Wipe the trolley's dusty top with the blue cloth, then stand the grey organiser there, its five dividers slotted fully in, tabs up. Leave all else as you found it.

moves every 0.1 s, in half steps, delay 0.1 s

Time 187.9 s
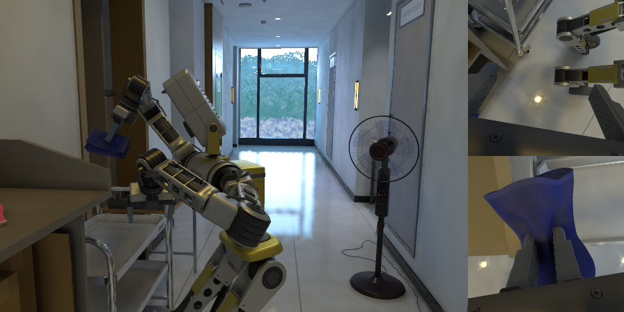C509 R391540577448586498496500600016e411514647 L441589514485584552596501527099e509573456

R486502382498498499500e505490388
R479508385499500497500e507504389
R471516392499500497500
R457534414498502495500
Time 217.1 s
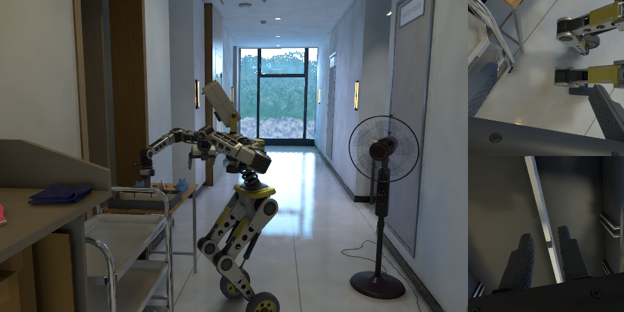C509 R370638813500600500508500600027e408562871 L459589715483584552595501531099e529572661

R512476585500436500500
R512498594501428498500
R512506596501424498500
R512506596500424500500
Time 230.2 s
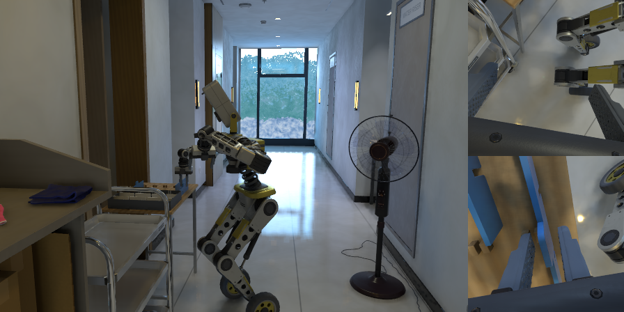C509 R418648869500600500599500489018e477583908 L459589716483584552595501531099e529573661

hold
hold
hold
R500482500
R500460500
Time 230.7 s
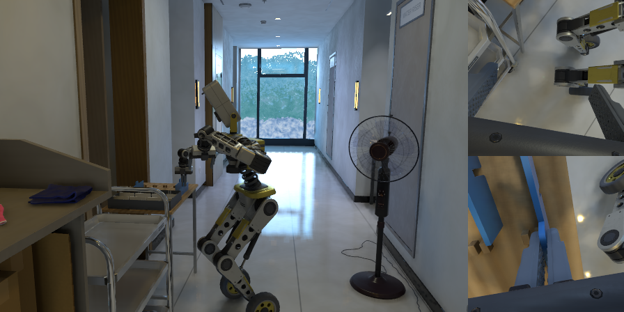C509 R418648869500600500599500489005e477583908 L459589716483584552595501531099e529573661

R500436500
R500418500e503506499
R498410499e493502501
R494412494500494500500e479478504
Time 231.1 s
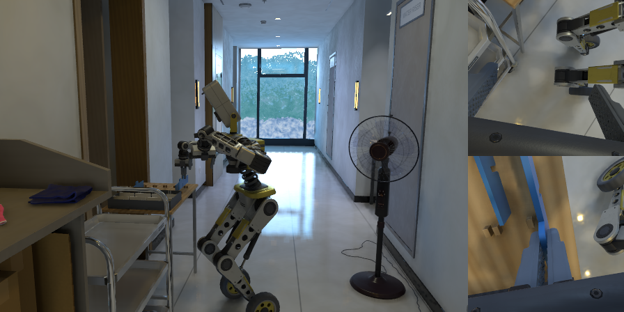C509 R418633869500600500599500489005e478583908 L459589716483584552595501531099e529573661

R481432480500472500500
R466454467500448500500
R456478459500434500500
R454494456500428500500
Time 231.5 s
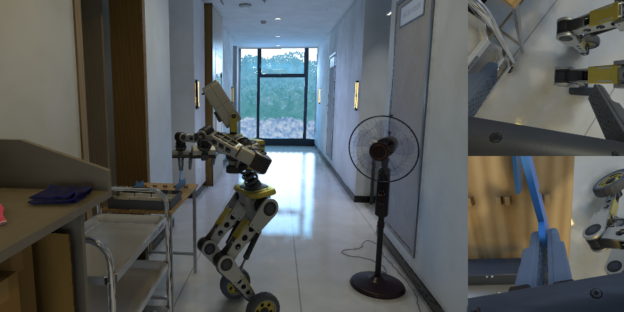C509 R412620864500600500599500515005e470578909 L459589716483584552595501531099e529573661

R454502456500426500500
R454502456500426500500
R452502455500428500500
R452502455499428502500
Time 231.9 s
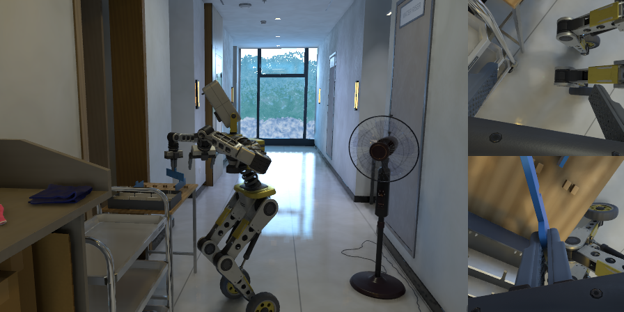C509 R403620854501600500577499564005e454573907 L459589716483584552595501531099e529573661

R452502455499426502500
R451502456499426502500
R452502455500426500500
R454502456500426500500
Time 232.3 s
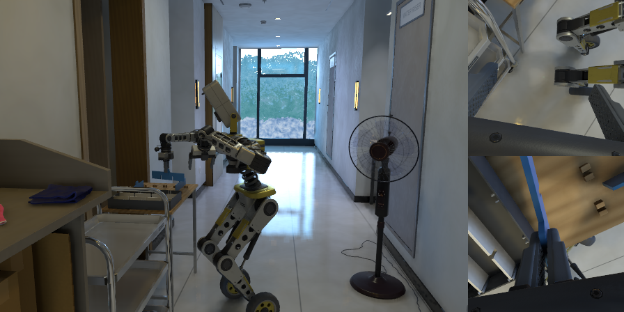C509 R392621845500600500532500595005e440570901 L459589716483584552595501531099e529573661

R454502456499426502500
R454502456499426502500e448482462 Le501500498
R452500455500428500500e451480461
R450500454499428502500e453480457
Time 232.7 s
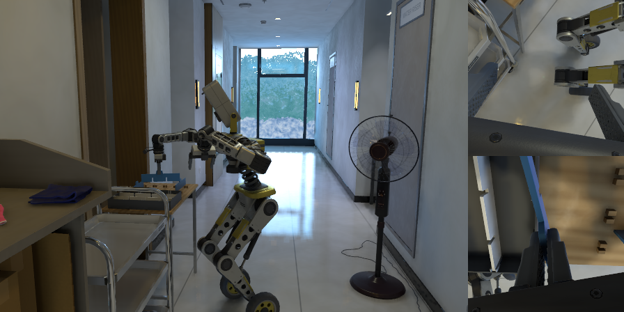C509 R382621835500600500478500597005e427567894 L459589716483584552595501531099e529573661

R452504455502426501500e454492456
R452500455501426503500e456494452
R454502456500426500500e460492452
R453502457500426500500e463494452
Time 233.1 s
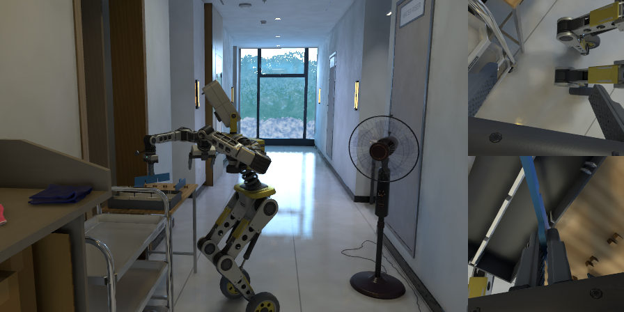C509 R372622825500600500430500572005e417564884 L459589716483584552595501531099e529573661

R454502456500426500500e465492448
R450502454499428502500
R440500443499440502500
R431504434500454500500
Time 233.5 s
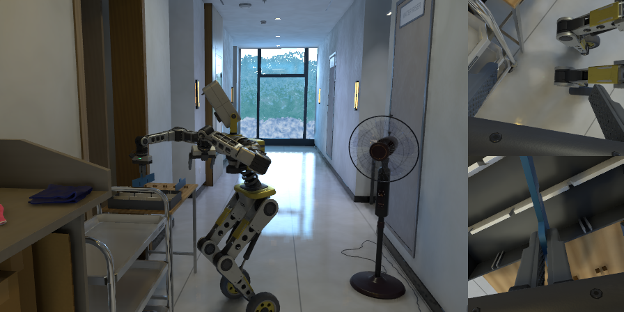C509 R363622817500600500405500532005e409563872 L459589716483584552595501531099e529573661

R439516441500474500500
R454528456
R472534477
R487536490
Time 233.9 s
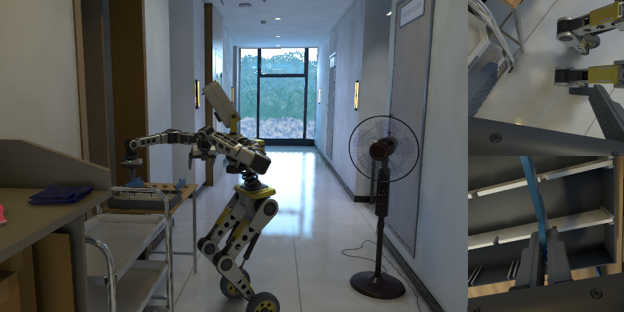C509 R349626804501600500401501511005e402565855 L459589716483584552595501531099e529573661

R497524498
hold
hold
R501504498506500501500
